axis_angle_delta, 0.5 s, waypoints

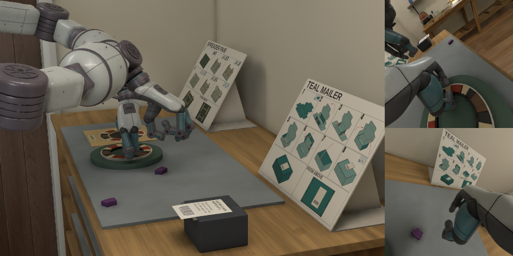R 733 -105 1012, 1 0 -100, 91 -41 1, 14, tips 24 34 133, 26 82 136, 9 54 93. L 623 53 922, 1 0 -100, -14 99 0, 7, tips 24 -37 134, 27 -74 135, 9 -55 81. Base. Camera 611 -1756 1506, 11 96 -27, 99 -12 -2

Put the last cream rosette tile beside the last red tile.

right position: 0.0 0.1 0.0; thumb: 0.0 0.0 0.0; index: 0.0 0.0 0.0; middle: -0.1 0.1 0.0
left position: 0.0 0.0 0.0; gripper: 0.9; thumb: 0.0 0.2 0.0; index: 0.0 -0.2 0.0; middle: 0.0 0.0 0.0
